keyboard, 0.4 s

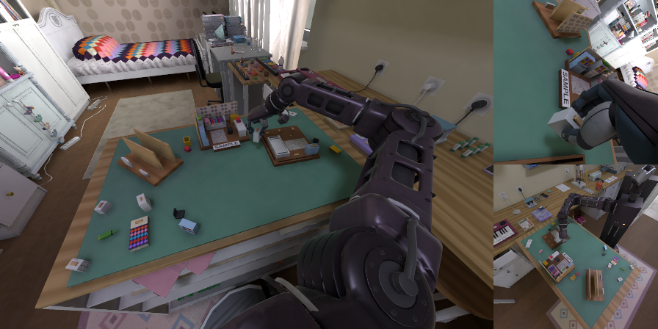R 33 357 495, 4 99 16, -96 0 29, 16, tips 12 25 104, 19 54 105, 5 53 105, -9 36 47, -18 36 43. Base. Head -38 46. Camera 463, -1 73 69, 100 2 0

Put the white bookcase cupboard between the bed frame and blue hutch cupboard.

> d41 f2 s10 e16 x15
